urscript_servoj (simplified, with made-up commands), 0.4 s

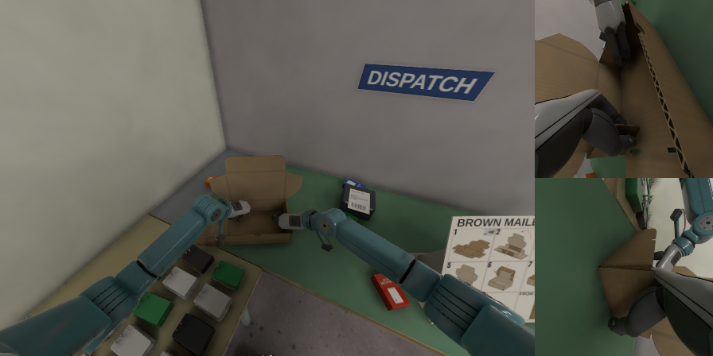R joints 49 19 -65 73 64 -29 -78, 574 -6 22, 67 11 -73, -16 99 1, 37, tips 15 21 124, 21 72 125, 4 74 125. L joints 30 22 -30 89 26 -55 -29, 567 183 18, 32 25 -91, -64 77 -2, 0, tips 13 -29 124, 19 -42 122, 4 -43 123. Torso joints 318. Base. Camera 146 12 602, 75 10 -65, 13 -99 0
right: servoj([0.8638, 0.3343, -1.1317, 1.2780, 1.1111, -0.5133, -1.3615])
right: rq_move(157)
right: set_thumb([0.015, 0.021, 0.124])
right: set_index([0.021, 0.072, 0.125])
right: set_middle([0.004, 0.074, 0.125])
left: servoj([0.5153, 0.3824, -0.5223, 1.5495, 0.4461, -0.9530, -0.5132])
left: rq_move(255)
left: set_thumb([0.013, -0.029, 0.124])
left: set_index([0.019, -0.042, 0.122])
left: set_middle([0.004, -0.043, 0.123])
set_torso([0.318])
set_base([0.000, 0.000, 0.0000])

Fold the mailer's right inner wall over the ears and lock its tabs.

right: servoj([0.9196, 0.3280, -1.1445, 1.2349, 1.2384, -0.5859, -1.4305])
right: rq_move(161)
right: set_middle([0.004, 0.072, 0.125])
left: servoj([0.5149, 0.3818, -0.5229, 1.5481, 0.4499, -0.9509, -0.5142])
left: set_thumb([0.015, -0.045, 0.119])
left: set_index([0.020, -0.035, 0.119])
left: set_middle([0.004, -0.042, 0.122])
set_base([0.000, 0.000, -0.0001])
